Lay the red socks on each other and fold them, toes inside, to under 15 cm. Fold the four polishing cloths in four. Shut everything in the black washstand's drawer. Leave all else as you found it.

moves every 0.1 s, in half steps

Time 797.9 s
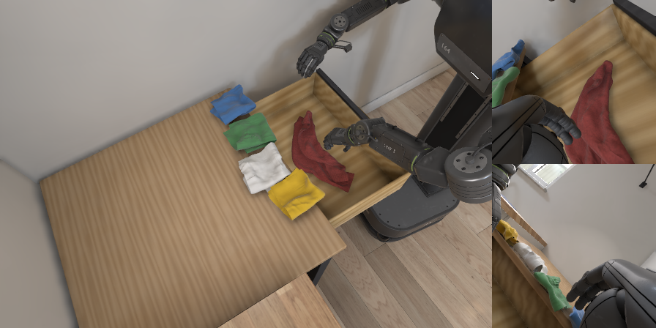C561 R538731461455576453455436438034t512516605i518562605m503562605r490563602l477564592e632701531 L562750394509600496576491436031t513481604i517439605m504437605r489437603l477436592e609670324

L572508420498486504500t500496499i500503500m500502500r500502500l500502500e576506426
L573508418498488504500t499504501i500499501m500502501
L569508422500490504500
L552506443500492504500i500499500
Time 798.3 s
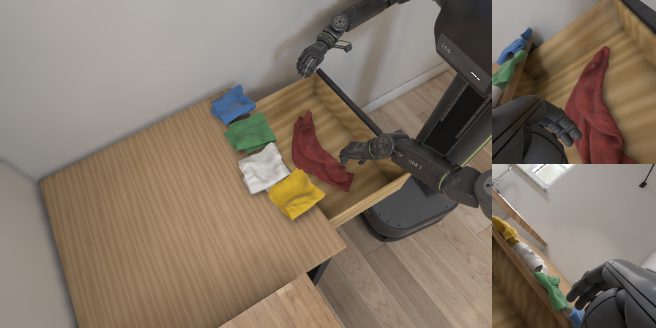C561 R538731461455576453455436438034t512516605i518562605m503562605r490563602l477564592e632701531 L573752382506600496581493441029t513481604i517440606m503439605r489439603l477437592e622671312

L531504467
hold
hold
hold
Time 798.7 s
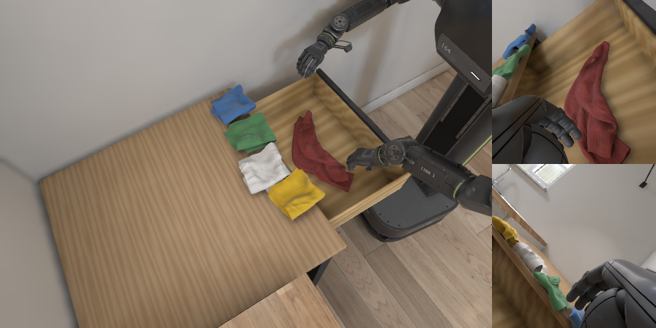C561 R538731461455576453455436438034t512516605i518562605m503562605r490563602l477564592e631701531 L576752378505600497582494443030t512482605i517439605m503439606r489439603l477437592e627672309

hold
L498510504499488502500m500499500l500499500
L493520506500474504500t500501500i500499500r500499500
L491528507501462507500
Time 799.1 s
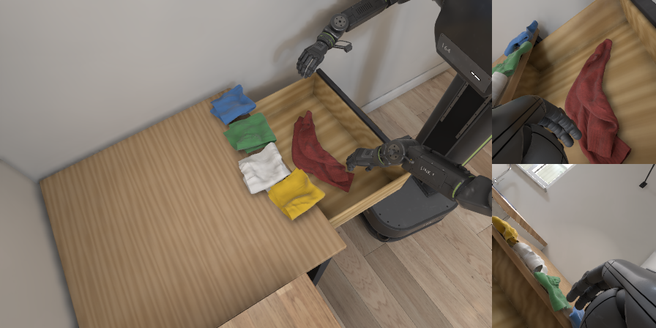C561 R538731461455576453455436438034t512516605i518562605m503562605r490563602l477564592e632701531 L576754378505600497585494447030t512482605i517439605m503439606r489439603l477437592e628674309

L490532509501456507500l500499500
L490534509501456507500t500501500
L490534509501456509500i500499500m500499500r500499500
L490534509501456509500e506560528
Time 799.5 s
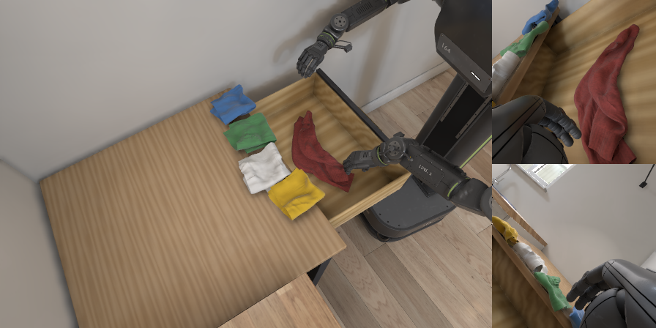C561 R538731461455576453455436438034t512516605i518562605m503562605r490563602l477564592e631701531 L574759379502600498595497469032t512483605i517438605m503438606r489438603l477436592e630685312

L490534509501454509500t500501500l500499500e502558531
L490534509501454509500e501556533
L489534511501456509500t500501500i500499500m500499500r500499500l500499500e502556538
L489534511501456509500e501554539
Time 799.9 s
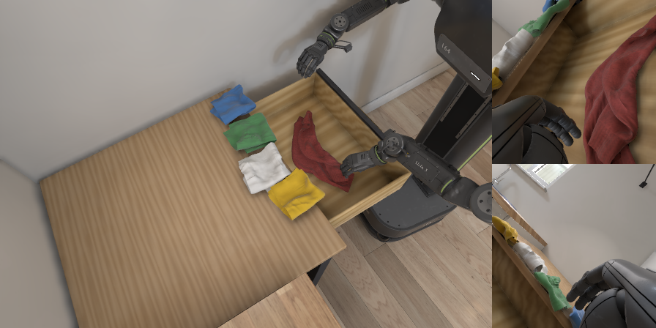C561 R538731461455576453455436438034t512516605i518562605m503562605r490563602l477564592e631701531 L572764381498600499600501493033t512484605i518437605m503437606r489437603l477435592e630694317

L489534511501456509500t500501500l500499500e499552543
L492534510501456509500e499550545
L492532508501458507500
L495522507501468507500
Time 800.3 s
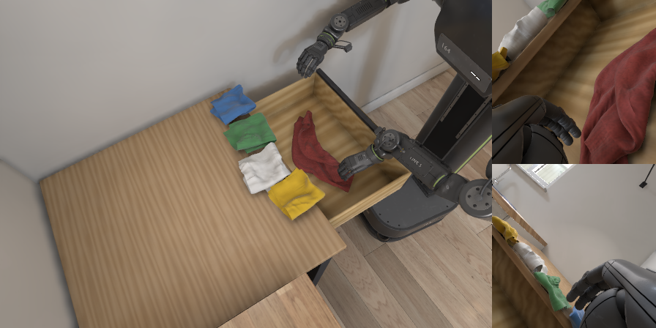C561 R538731461455576453455436438034t512516605i518562605m503562605r490563602l477564592e631701531 L570770382495600498598505517035t512484605i518437605m503437606r489436603l477435592e630702324

hold
hold
hold
L501500498500500500500
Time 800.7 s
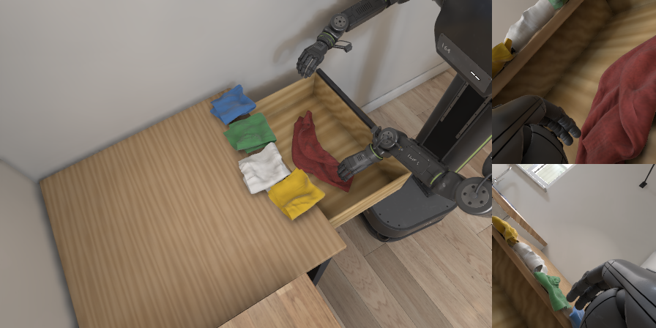C561 R538731461455576453455436438034t512516605i518562605m503562605r490563602l477564592e631701531 L569772383493600498597507525035t512484605i518437605m503437606r489436603l477434592e630704327

hold
hold
L503510499
L503522499
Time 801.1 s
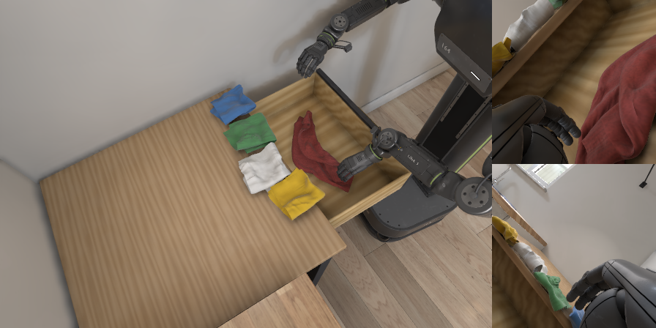C561 R538731461455576453455436438034t512516605i518562605m503562605r490563602l477564592e631701531 L569772383493600498597507525035t512484605i518437605m503437606r489436603l477434592e630704327

L504532502
L504534502
L504536502
L504534500
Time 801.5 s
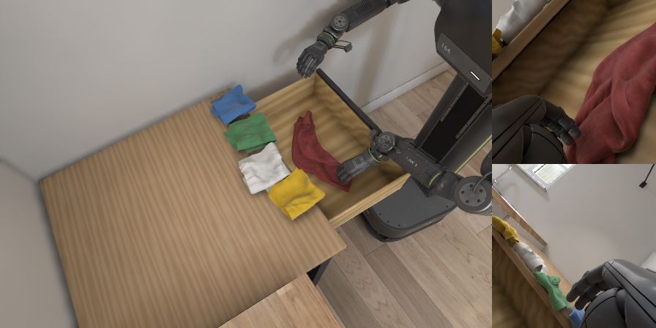C561 R538731461455576453455436438034t512516605i518562605m503562605r490563602l477564592e631701531 L569778383493600498597507525035t512484605i518437605m503437606r489436603l477434592e631707329

L504524500
hold
hold
hold
hold
